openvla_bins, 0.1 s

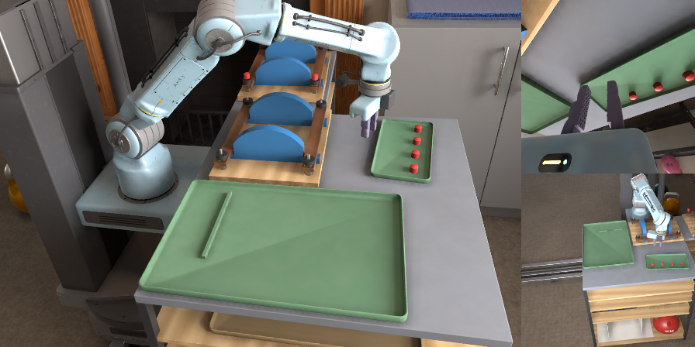R 255 -110 1116, 6 81 58, 58 -50 64, 26. Base. Camera 654, -6 -81 -58

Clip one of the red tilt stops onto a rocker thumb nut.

142 137 121 127 117 121 92 128 128 128
